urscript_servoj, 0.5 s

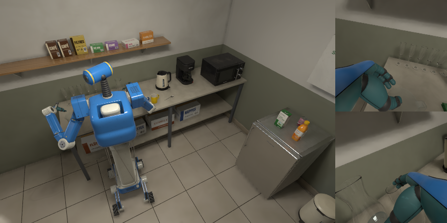R joints 16 30 -13 98 14 -37 94, 693 -216 176, 60 66 -45, 74 -67 0, 96, tips 15 -20 119, 21 113 120, 4 115 121. L joints -22 31 46 129 69 -79 45, 381 433 238, 36 -63 -69, -79 -59 14, 30, tips 15 -25 124, 21 -70 125, 4 -70 125. Torso joints 734. Base. Camera -1248 -25 1433, 70 -26 -66, -34 -94 1
servoj([0.2795, 0.5305, -0.2290, 1.7028, 0.2451, -0.6540, 1.6444]) # right
rq_move(0) # right
set_thumb([0.015, -0.020, 0.119]) # right
set_index([0.021, 0.113, 0.120]) # right
set_middle([0.004, 0.115, 0.121]) # right
servoj([-0.3886, 0.5384, 0.8057, 2.2600, 1.2127, -1.3787, 0.7783]) # left
rq_move(175) # left
set_thumb([0.015, -0.025, 0.124]) # left
set_index([0.021, -0.070, 0.125]) # left
set_middle([0.004, -0.070, 0.125]) # left
set_torso([0.734])
set_base([0.000, 0.000, 0.0000])

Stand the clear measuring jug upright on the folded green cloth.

servoj([0.2806, 0.5045, -0.2231, 1.6988, 0.2168, -0.6573, 1.6550]) # right
set_index([0.021, 0.114, 0.120]) # right
servoj([-0.3965, 0.5090, 0.7740, 2.2255, 1.1917, -1.3698, 0.7170]) # left
rq_move(165) # left
set_thumb([0.015, -0.022, 0.124]) # left
set_index([0.021, -0.071, 0.125]) # left
set_middle([0.004, -0.071, 0.126]) # left
set_base([0.000, 0.000, 0.0001])
